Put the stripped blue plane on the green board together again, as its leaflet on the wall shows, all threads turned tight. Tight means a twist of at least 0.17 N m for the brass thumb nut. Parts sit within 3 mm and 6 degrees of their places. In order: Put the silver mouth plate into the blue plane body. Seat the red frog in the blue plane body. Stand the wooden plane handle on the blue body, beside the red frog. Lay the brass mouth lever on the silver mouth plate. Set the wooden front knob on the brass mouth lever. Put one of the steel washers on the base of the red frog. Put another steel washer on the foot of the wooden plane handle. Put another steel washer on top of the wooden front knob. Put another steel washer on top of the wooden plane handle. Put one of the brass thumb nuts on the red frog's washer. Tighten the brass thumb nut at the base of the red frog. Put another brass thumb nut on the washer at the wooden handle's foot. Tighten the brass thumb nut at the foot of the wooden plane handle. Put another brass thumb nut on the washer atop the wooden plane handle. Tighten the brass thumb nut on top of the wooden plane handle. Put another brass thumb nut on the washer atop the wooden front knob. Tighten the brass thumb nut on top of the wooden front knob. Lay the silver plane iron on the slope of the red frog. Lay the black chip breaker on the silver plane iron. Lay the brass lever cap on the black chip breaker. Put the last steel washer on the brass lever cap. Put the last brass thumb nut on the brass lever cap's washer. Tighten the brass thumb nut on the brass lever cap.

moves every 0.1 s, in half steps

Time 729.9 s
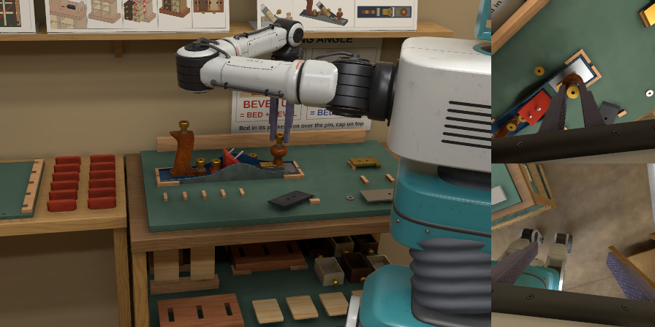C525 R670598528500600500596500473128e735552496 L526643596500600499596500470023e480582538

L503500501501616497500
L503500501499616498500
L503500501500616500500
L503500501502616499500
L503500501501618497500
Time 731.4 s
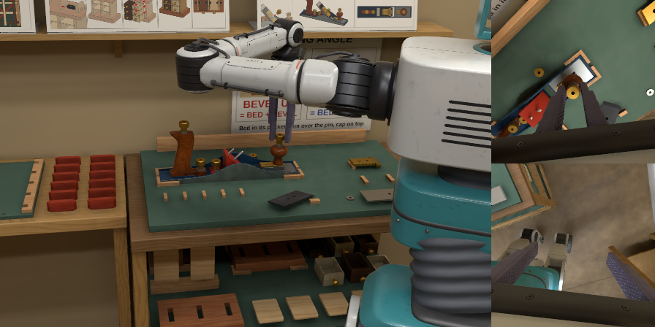C525 R670598528500600500596500473128e735552496 L527643596500600500598500479028e479582538

L500500500500384500500
L500500500500384500500
L500500500500384500500
L500500500500384500500
L500500500499402498500e498494501
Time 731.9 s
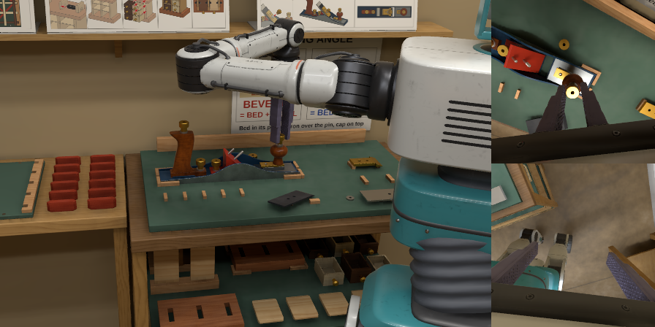C525 R670598528500600500596500473128e735552496 L527643596499600500562500579028e480583538

L500500500499448498500
L500500500
L500502500500498500500
L500500500
hold
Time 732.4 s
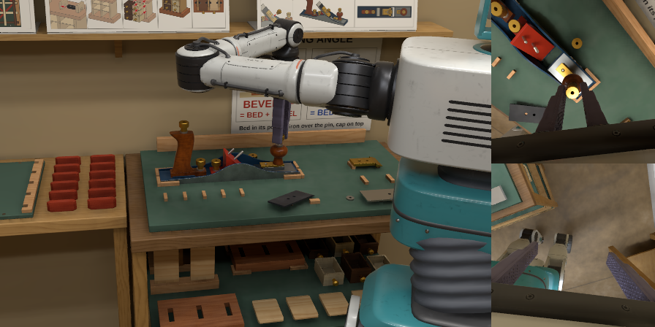C525 R670598528500600500596500473128e735552496 L527643596500600500541500591028e480582538

L500500500500520500489
L500500500500566500500
L500500500500602500500
L500500500500614500500
L501500502502616499500
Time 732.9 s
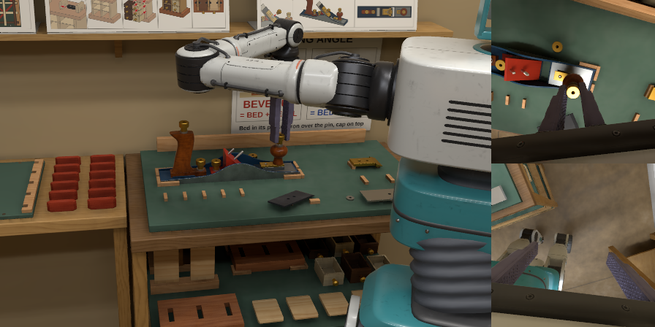C525 R670598528500600500596500473128e735552496 L526643596500600499589500546023e480582538

L503500501502616499500
L503500501500616500500
L503500501500618500500
L503500501502618499500
L501500502499616498500
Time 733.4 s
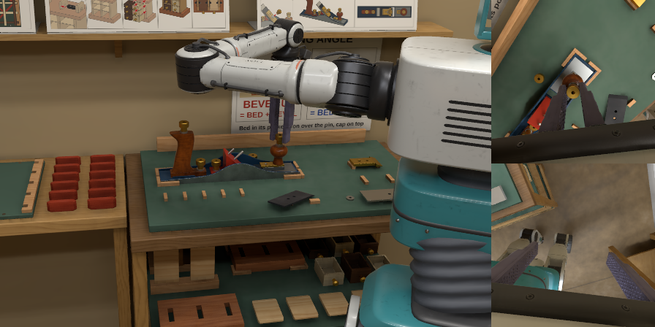C525 R670598528500600500596500473128e735552496 L526643596500600500586500449023e479582538

L503500501499616498500
L503500501502616499500
L503500501502616499500e497494499
L503500501501616497500
L503500501501580497510
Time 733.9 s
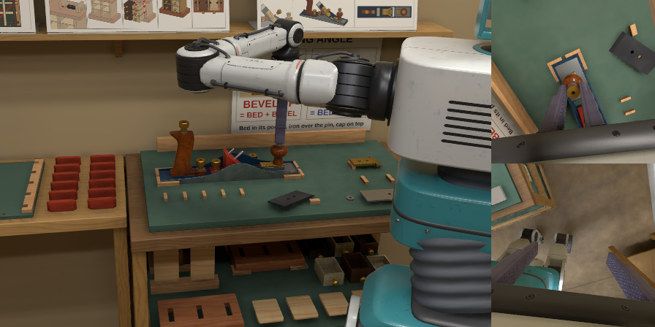C525 R670598528500600500596500473128e735552496 L527643596500600499482499402023e480582538

L503500501500490500504
L501500502500414500500
L501500502500386500500
L500500500500380500500
L500500500500382500500
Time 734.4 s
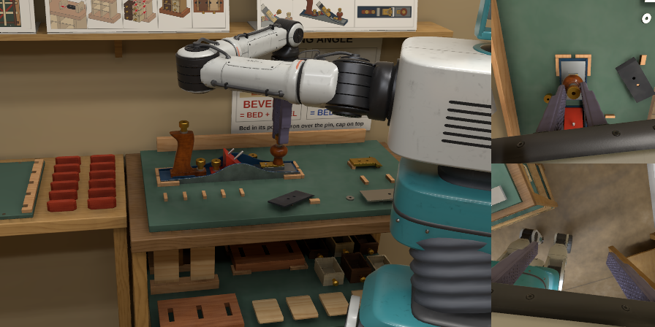C525 R670598528500600500596500473128e735552496 L527643597500600500545500411027e480582538

L499500498500384500500
L499500498500384500500
L500500500500384500500
L500500500500384500500e499496503
L500500500500382500500
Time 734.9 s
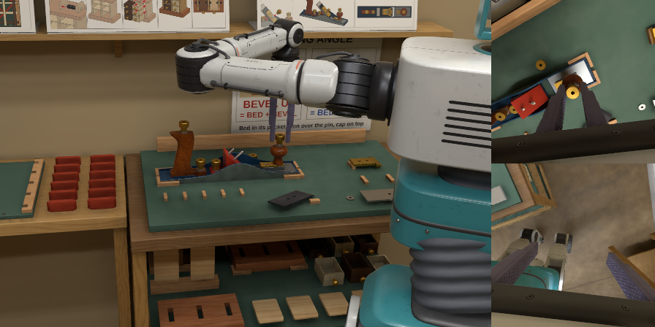C525 R670598528500600500596500473128e735552496 L527644596500600500600500501027e479582538

L500500500500382500500
L500500500499384498500
L500500500499384498500
L500500500500420500490
L500500500500512500500
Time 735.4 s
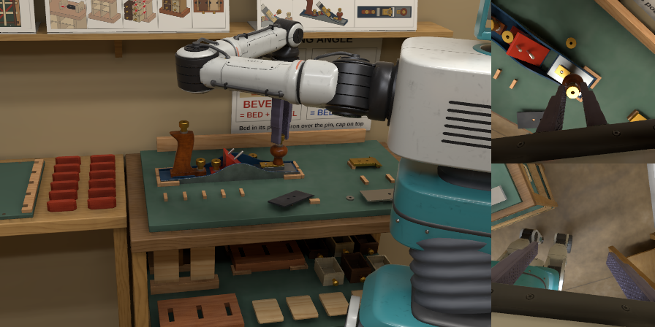C525 R670598528500600500596500473128e735552496 L527643596500600500552500585027e479582538

L500500500500588500500
L500500500500614500500
L501500502500616500500
L501500502500616500500
L501500502502618499500e498494501
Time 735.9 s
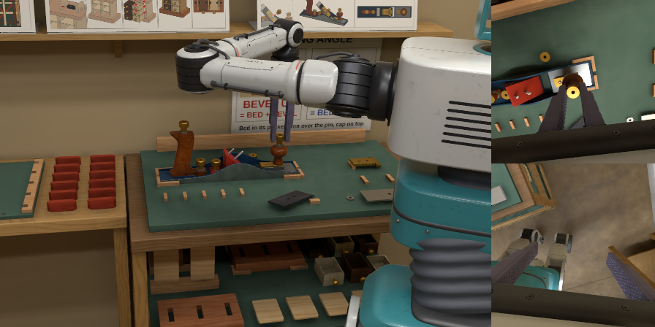C525 R670598528500600500596500473128e735552496 L527643596500600500600500503023e480583538

L501502502502618499500
L501502502500616500500
L501502502500616500500
L503502501500616500500
L503502501501616497500
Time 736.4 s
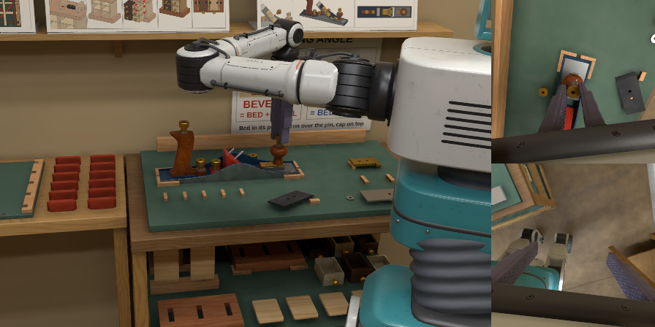C525 R670598528500600500596500473128e735552496 L526644596500600500547500412023e480582538

L503502501501618497500
L503502501500618500500
L503502501500580500510
L503502501500488500504
L503502501500414500500
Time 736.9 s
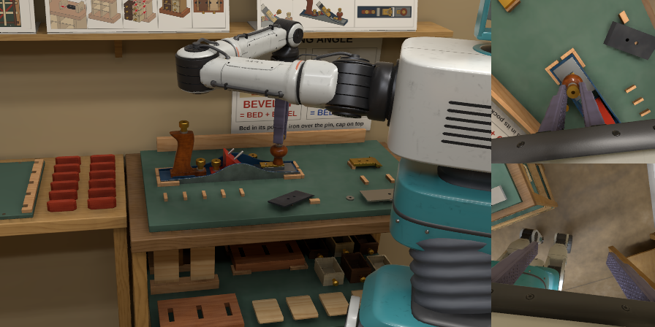C525 R670598528500600500596500473128e735552496 L526644596500600499481499402023e480583538

L503502501500386500500
L500500500500380500500e497494499
L500498500500382500500
L500500500500384500500
L499502498500384500500
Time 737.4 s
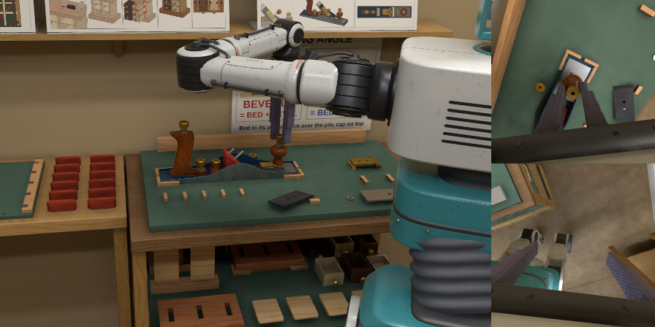C525 R670598528500600500596500473128e735552496 L527644596500600500579500439027e480582538

L500500500500384500500
L500500500500384500500
L500500500500382500500
L500500500500382500500
L500500500500384500500
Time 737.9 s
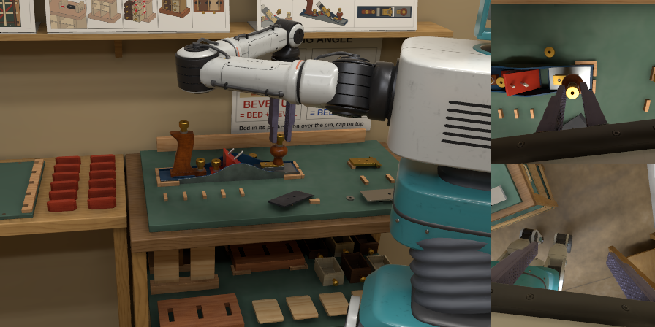C525 R670598528500600500596500473128e735552496 L527644596500600500589500545027e480582538

L500500500500384500500
L500500500500402500500
L500500500500448500500
hold
hold
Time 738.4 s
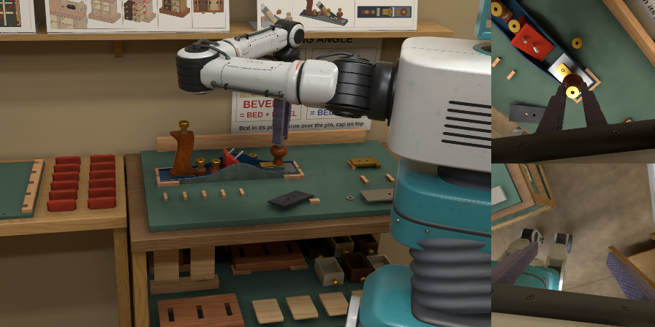C525 R670598528500600500596500473128e735552496 L527644596499600500542500591027e480583539

L500500500499550498490
L500500500499600498500
L500500500500616500500
L500500500500616500500
L501500502502616499500
